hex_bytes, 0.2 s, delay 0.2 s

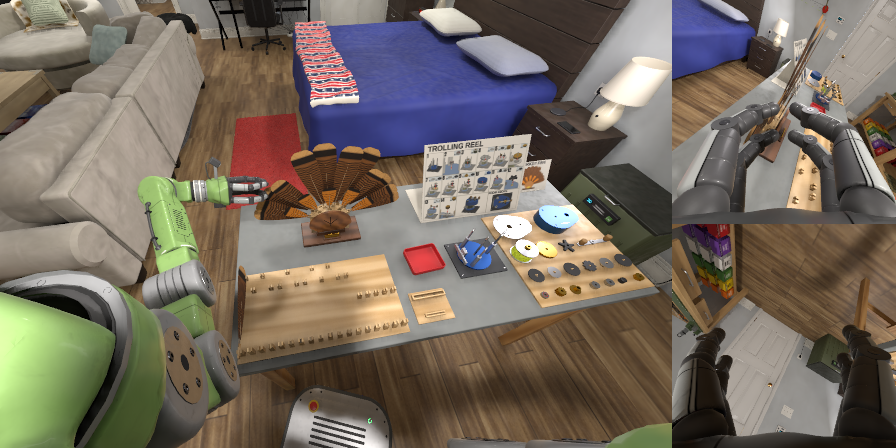R 773 526 -88, 64 77 -2, -50 44 75, 126, tips 18 -74 147, 18 74 147, -18 74 147, -18 -74 147. L -219 533 548, 89 29 36, 45 -37 -81, 10, tips 19 13 147, 18 -13 146, -18 -13 147, -18 13 147. Base. Head 12 52. Camera 803, 0 79 62, 100 0 0

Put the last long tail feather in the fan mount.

8017FC8058008008000008008008008008008008008008008008008007407E68008CF6CF6E8EB2800800800800800800800800800800800800800800800800800
